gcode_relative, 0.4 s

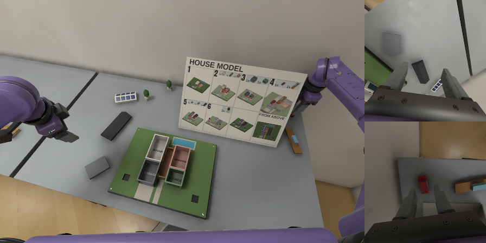R 587 -512 861, 0 1 -100, -100 5 0, 40. L 426 362 983, 29 9 -95, 79 54 29, 76. Base. Head -1 55. Camera 122 -2 1437, 57 -1 -82, -3 -100 0

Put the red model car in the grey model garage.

T1 G91 G1 X2.9 Y0.0 Z-14.2
